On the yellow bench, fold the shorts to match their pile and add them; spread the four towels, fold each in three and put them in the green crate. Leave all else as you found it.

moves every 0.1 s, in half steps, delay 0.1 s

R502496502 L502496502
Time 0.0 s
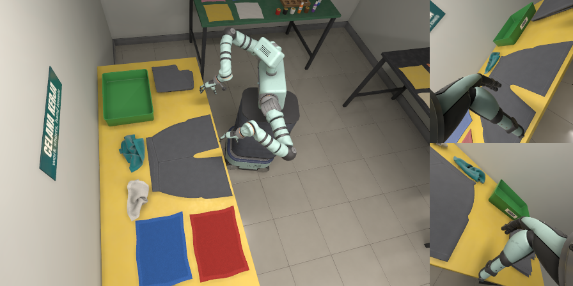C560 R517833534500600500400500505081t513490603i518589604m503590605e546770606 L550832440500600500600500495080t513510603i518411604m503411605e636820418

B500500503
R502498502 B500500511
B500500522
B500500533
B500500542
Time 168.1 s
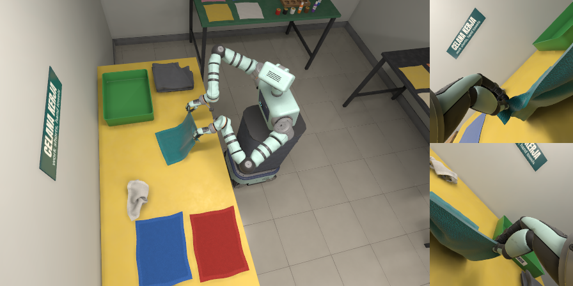C560 R489842500466594494408465482000t513532604i519541605m503540606e529780575 L503842450460590486586543529000t511466604i518455604m503456607e576829400

B468500501
B482500500
hold
hold
hold
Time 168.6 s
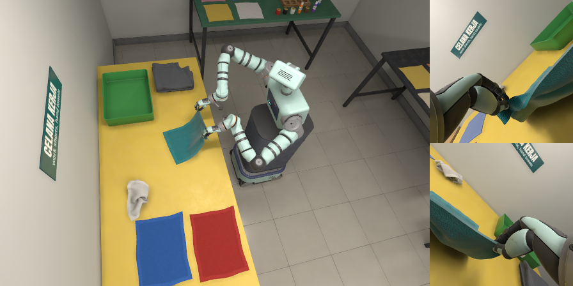C560 R500843502466594494408466482000t513532604i519541605m503540606e544781578 L514843453460591486586542529000t511466604i518455604m503456607e591829404

hold
hold
hold
hold
hold
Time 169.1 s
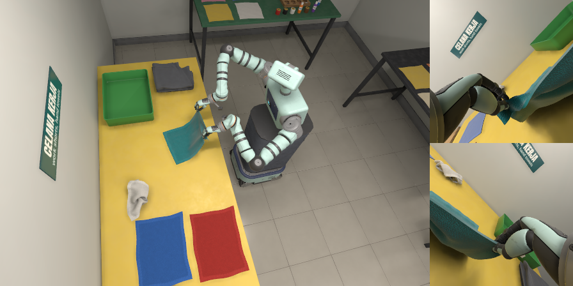C560 R500843502466594494408466482000t513532604i519541605m503540606e544781578 L514843453460590486586543529000t511466604i518455604m503456607e590829403

R500498500 L500498500
hold
hold
hold
hold
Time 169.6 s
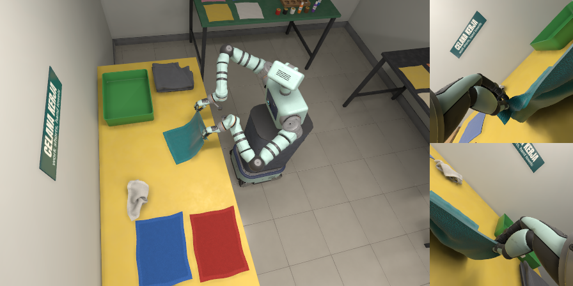C560 R500843502466594494408466482000t513532604i519541605m503540606e544781578 L514843452460591486586542529000t511466604i518455604m503456607e590829403

hold
R506506501 L509506503500500498500
R513516504500502498500 L515514506502502498500
R519526505501504496500 L521524507501504496500
R523532506501504494500 L528532508503504493500
R523536506501504494500 L530536509503504491500
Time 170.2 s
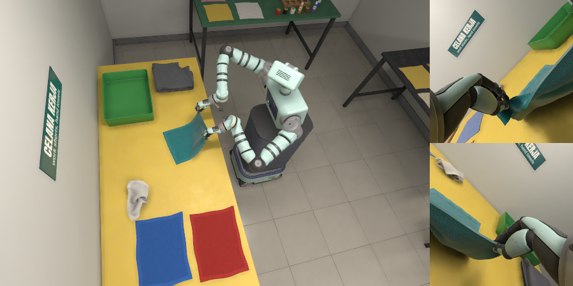C560 R502847503468594495407467483000t513532604i519541605m503540606e543782577 L516847453462591487587541528000t511466604i518455604m503456607e592831403

R523538506501504494500e495508483 L528536509503504491500
R523536506501504492500e497502482 L528536509503504491500
R524534508501506492500e496508487 L528536508503504493500
R524536508501504494500e495508485 L528536508503504491500
R523536506501504494500e496508476 L526538508502504489500
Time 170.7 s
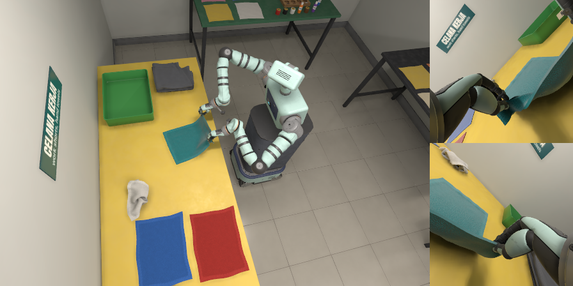C560 R509858505474597496404474487000t513532604i519541605m503540606e542784574 L524858456468594491591533525000t511466604i518455604m503456607e596836401

R522536509501504494500e498500476 L524538508502506488500
R524536508501502496500e498500476 L522538509504506487500
R524536508501502496500e498504474 L524540508504506487500
R524534508501502496500e499502470 L521538507502506486500
R524534508501502496500e499500472 L519538507504506485500
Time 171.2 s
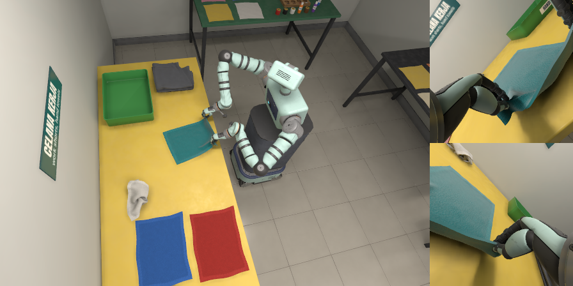C560 R515869507479598498403479490000t513533604i519541605m503540606e541784568 L531870458478597495595522521000t511466604i518455604m503456606e599840400

R522534510501504494500e499506472 L519540507504506487500
R518526509e500504476 L515530506502504489500
R513518506e499502484 L511520504501502492500
R509506503500500498500 L507508503501502496500
R504500501
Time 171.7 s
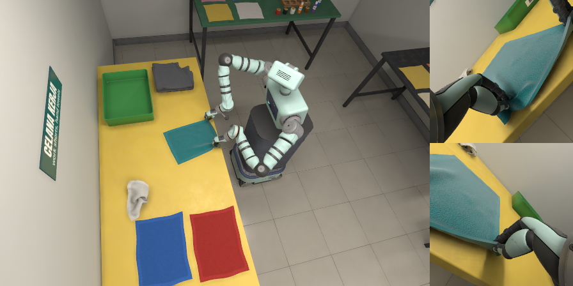C560 R520878509482598499402482491000t513533604i519541605m503540606e542784561 L535879459489599498598511518000t511466604i518455604m503456606e601842400

R502498502 L502498500
hold
hold
Rt506536478i495474484m502488491 Lt507464477i498521488m501514491
Rt502515493i498494496m500505498 L502498502t503486493i499503497m500498497
Rt500486501i500519501m500522500 Lt501514500i500482501m500483499
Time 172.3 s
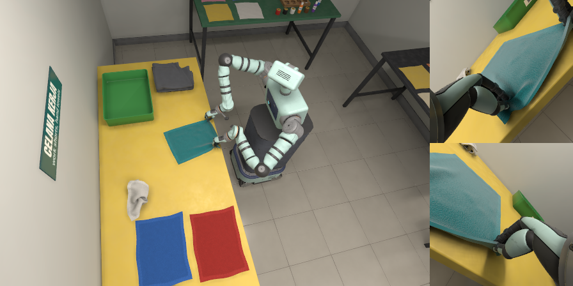C560 R520878509483599499402483491000t513533604i519541605m503540606e541784561 L535880459490599499598510517000t511466604i518455604m504455606e602842400

Rt500474501i499528500m500531501 Lt501526501i500475501m500479500
Rt502469500i499528498m502526498 Lt502530500i500474500m501479499
Rt500481500i499517499m501514499 Lt501519500i500486500m500486500
Rt500493500i500506500m501504499 Lt500507500i500496500
Lm500498500
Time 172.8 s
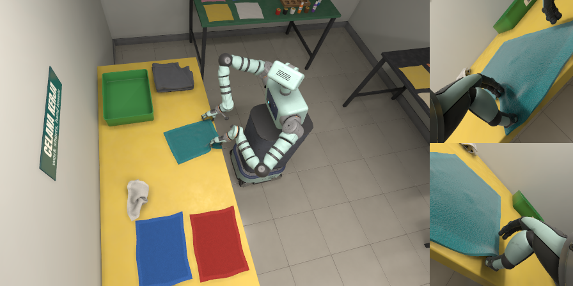C560 R520878509483599499402483491052t513507604i517572605m504572605e541784561 L535880459490599499598510517051t513493604i518428605m504430605e602842400

Rt500501500i500499500m500499500
Lt500499500
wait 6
R513492504 L504488499
R521484507 L506478499498500500500
R518468509 L506460497
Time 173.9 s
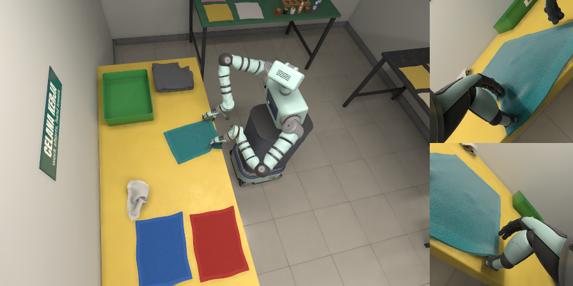C560 R522877509483599499402483491051t513508604i517571605m504571605e542784561 L536879459490599498598510517050t513492605i518429605m504430605e602842400

R510454512 L503444493
R498448512 L496438489498504502500e493460485
R488446510500498498500 L489440486499508504500e497458482
R480444512e518460535 L485442482499506506500
R475442510500498498500 L482442479499504504500
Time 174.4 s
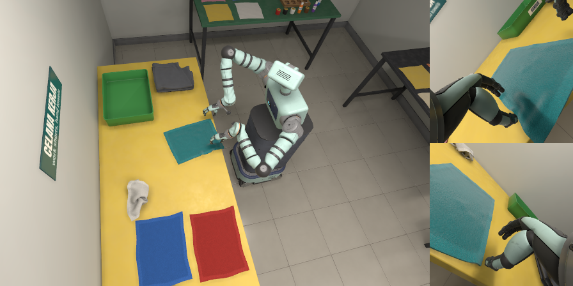C560 R521865512484599498402484491051t513508604i517571605m504571605e545775567 L534864456487599498598513514050t513492605i518429605m504430605e600834396

R475442508500498498500 L482444477501504504500
R475444510 L482444477501504504500
R473444511500498498500 L480444477499504504500
R475446508 L480446479499504504500
R479456508 L485458482
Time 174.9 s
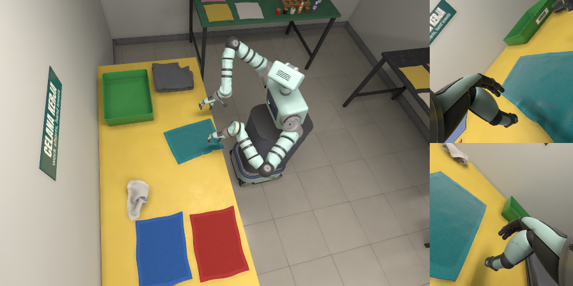C560 R513850514486599498402486489051t513508604i517571605m504571605e550766577 L528849449483599498598517510050t513492605i518429605m504430605e601824393

R485466507 L490468488500502502500
R494482503 L497482494
R500492500
hold
R502498502
hold
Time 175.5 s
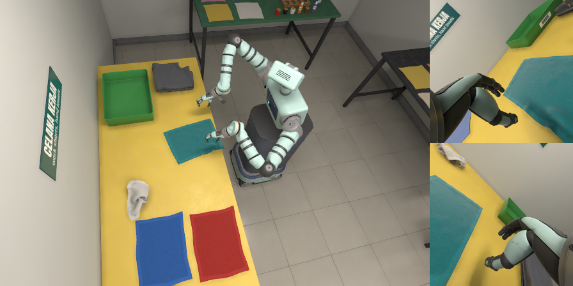C560 R511844515486599498402486489051t513508604i517571605m504571605e553763580 L526844447482598498598518508050t513492605i518429605m504430605e602821392

hold
hold
R503498504
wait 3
B503500500
B513501500
